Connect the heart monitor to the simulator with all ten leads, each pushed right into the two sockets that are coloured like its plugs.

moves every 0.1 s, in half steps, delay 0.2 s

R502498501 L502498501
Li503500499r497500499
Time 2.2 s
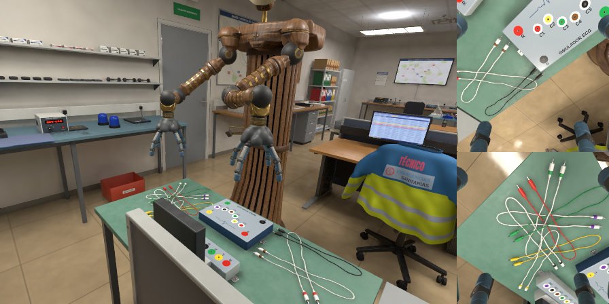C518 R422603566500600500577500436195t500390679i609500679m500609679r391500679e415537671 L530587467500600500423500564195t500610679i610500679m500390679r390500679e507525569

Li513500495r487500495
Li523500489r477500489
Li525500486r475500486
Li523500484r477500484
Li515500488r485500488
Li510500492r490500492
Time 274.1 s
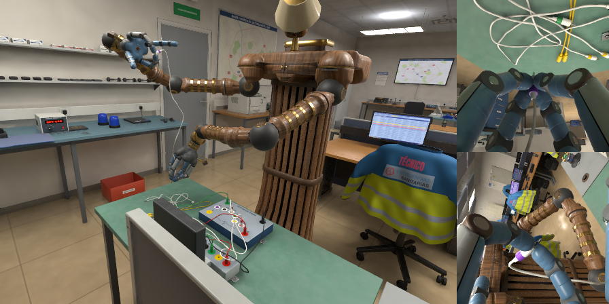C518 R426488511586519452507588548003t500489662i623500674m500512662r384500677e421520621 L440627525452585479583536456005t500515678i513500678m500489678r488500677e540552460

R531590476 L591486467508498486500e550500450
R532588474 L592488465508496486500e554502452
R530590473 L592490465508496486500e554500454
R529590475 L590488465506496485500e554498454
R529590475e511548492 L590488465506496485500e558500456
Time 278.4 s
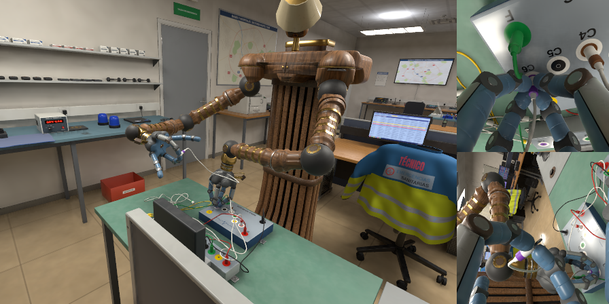C518 R454583484586519452507588548003t500489662i623500675m500512662r384500677e438573613 L494650505481598492593516467005t500514678i512497677m500489678r488500677e579564437

L503510499t500504499i503503499m500495499r496500499
L503506499t500508502i510503502m500488502r489500502
Lt500509503i511503503m500487503r488500503
L503496499t500508503i511503503m500489503r489501503
L503482499t500509503i509502502m500496501r496500501
L502464496500500500500t500509503i509501502m500498500r498500500
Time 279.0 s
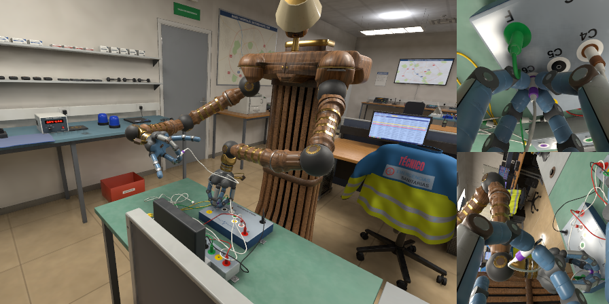C518 R454583484586519452507587548003t500489662i623500675m500512662r384500677e438573613 L494650505481598493593516467020t500519677i520500678m500479679r478500679e579564437

L501442494502500496500t500508500i512501500m500494499r494500499
L502424492502500492500t500506499i508500499m500492499r493500499e485458485
L499410488506500485500i503499499m500493500r493500500e476446485
L498404483509500480500e473442487
L496404473509500480500
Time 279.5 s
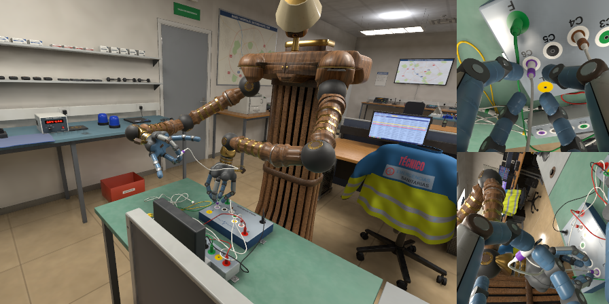C518 R454583484586519452507587548003t500489662i623500675m500512662r384500677e438573613 L494636504485599494594512467041t500531679i533501679m500471678r471500678e577556434

L496412466505502482500t500497500i498500500m500502500r502500500
L500438470494508494500t500498499i497500499m500503499r503500499
L503466479483516507500t500491496i488500495m500513494r512500495
L505480482477520513500t500499500i499500500m500501500r501500500
L507482483476522514500t500494498i492500497m500508497r508500497
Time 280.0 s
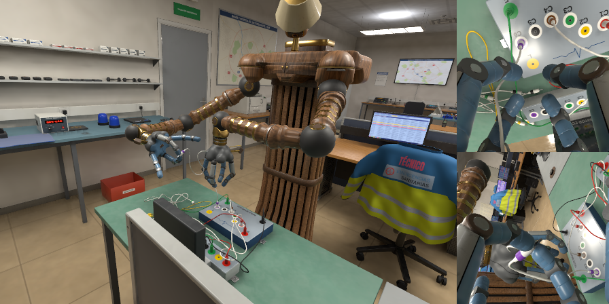C518 R454583484586519452507587548003t500489662i623500675m500512662r384500677e438573613 L493616497496600495593502463040t500530678i531500678m500471678r470500678e574543430

L507484483475522516500t500503502i504500503m500495503r496500503e498462492
L506482481475520516500t500498499i497500499m500503499r503500499
L507482483476520514500t500503502i504500503m500495503r495500503
R506502497 L507484483476520514500
R521520482 L505484482476520514500i503500502m500496502r496500502
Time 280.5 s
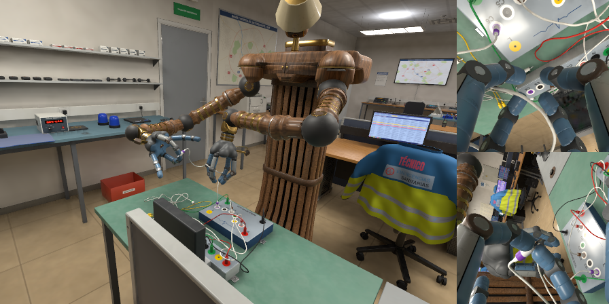C518 R454583484586519452507587548003t500489662i623500675m500512662r384500677e438573613 L494611491479595475583504445031t500526677i526500677m500475677r475500677e574533428

R541542463 L506484481476520514500
R557556449e516522458 L507484479475520516500
R563556443e516520454 L509484480477522517500
R563542443 L508484481478522515500
R557526449 L507484483476520514500
